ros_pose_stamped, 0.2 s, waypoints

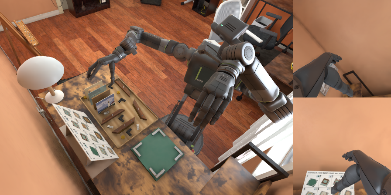R 502 -426 476, 67 21 -71, 69 -53 49, 96, tips 15 -12 123, 21 106 124, 4 106 125, -13 107 122, -28 104 102. L 568 38 710, 59 0 -81, -81 0 -59, 96, tips 15 12 123, 21 -106 124, 4 -106 125, -13 -107 122, -28 -104 102. Base. Camera 893 35 1145, -53 -27 -81, -56 82 8
right_pose: {position: {x: 0.5018, y: -0.4262, z: 0.4761}, orientation: {x: 0.794, y: 0.476, z: 0.369, w: 0.086}}
right_gripper: {position: 0.0960}
right_thumb: {thumb_x: 0.0150, thumb_y: -0.0121, thumb_z: 0.1231}
right_index: {index_x: 0.0211, index_y: 0.1057, index_z: 0.1242}
right_middle: {middle_x: 0.0040, middle_y: 0.1064, middle_z: 0.1253}
right_ring: {ring_x: -0.0125, ring_y: 0.1067, ring_z: 0.1216}
right_little: {little_x: -0.0281, little_y: 0.1044, little_z: 0.1022}
left_pose: {position: {x: 0.5683, y: 0.0379, z: 0.7101}, orientation: {x: -0.673, y: 0.672, z: -0.217, w: 0.219}}
left_gripper: {position: 0.0960}
left_thumb: {thumb_x: 0.0150, thumb_y: 0.0120, thumb_z: 0.1231}
left_index: {index_x: 0.0211, index_y: -0.1057, index_z: 0.1242}
left_middle: {middle_x: 0.0040, middle_y: -0.1062, middle_z: 0.1253}
left_ring: {ring_x: -0.0126, ring_y: -0.1069, ring_z: 0.1215}
left_little: {little_x: -0.0282, little_y: -0.1044, little_z: 0.1022}
base: {forward: 0.0000, left: 0.0000, turn_left: 0.000}

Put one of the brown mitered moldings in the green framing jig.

right_pose: {position: {x: 0.4938, y: -0.4121, z: 0.4467}, orientation: {x: 0.828, y: 0.454, z: 0.327, w: 0.008}}
right_thumb: {thumb_x: 0.0149, thumb_y: -0.0120, thumb_z: 0.1231}
right_index: {index_x: 0.0211, index_y: 0.1056, index_z: 0.1243}
right_middle: {middle_x: 0.0039, middle_y: 0.1063, middle_z: 0.1253}
right_ring: {ring_x: -0.0126, ring_y: 0.1067, ring_z: 0.1216}
right_little: {little_x: -0.0282, little_y: 0.1043, little_z: 0.1022}
left_pose: {position: {x: 0.5685, y: 0.0380, z: 0.7098}, orientation: {x: -0.673, y: 0.673, z: -0.217, w: 0.219}}
base: {forward: -0.0002, left: -0.0001, turn_left: 0.000}
